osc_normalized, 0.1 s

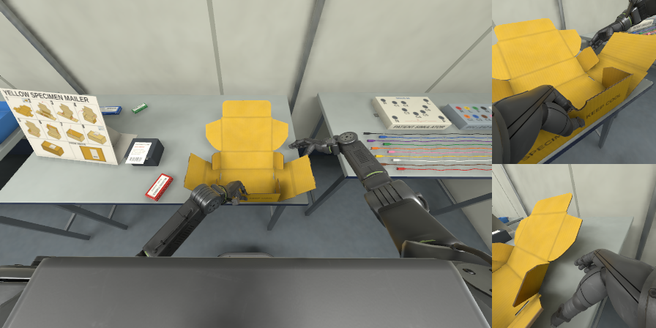R 565 -222 843, -31 72 -62, 94 32 -11, 81, tips 13 -10 103, 18 89 104, 3 90 105, -11 90 102, -24 87 86. L 366 5 826, -16 -50 -85, -98 17 8, 0, tips 16 -33 104, 18 -42 106, 6 -42 103, -11 -39 101, -23 -40 92. Base. Head 0 57. Camera 120 0 1451, 54 0 -84, 0 -100 0

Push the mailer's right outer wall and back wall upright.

[-0.004, 0.083, -0.020, 0.062, 0.023, 0.000, -1.00, 0.000, 0.000, 0.000, 0.000, 0.000, 0.000, 0.000, 0.000, 0.000, 0.000, 0.000, 0.000, 0.000, 0.000, 0.000, 0.000, 0.000, 0.000, 0.000, 0.000, 0.000, 1.00, 0.000, 0.000, 0.000, 0.000, 0.000, 0.000, 0.000, 0.000, 0.000, 0.000, 0.000, 0.000, 0.000, 0.000, 0.000, 0.000, 0.000, 0.000, 0.000, 0.000]
